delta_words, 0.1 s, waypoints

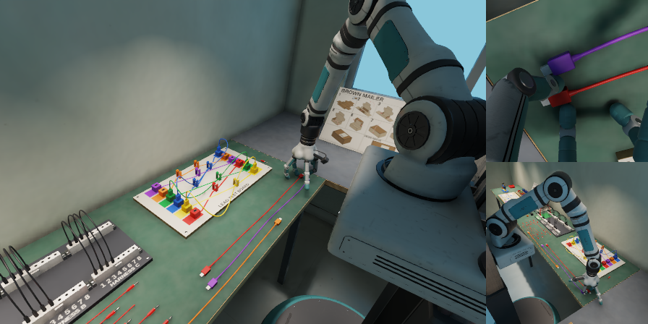R 285 591 854, 0 100 -7, -94 3 35, 46, tips 0 -18 147, 118 -38 124, 34 46 146, -10 15 146, -111 -36 130. Base. Camera 1367, 4 54 84, 100 -7 0

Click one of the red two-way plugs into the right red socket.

R left 1 near 1 tipaway 0 open 1t500500500i501500499m500500500r498502502l499500499 B500500500
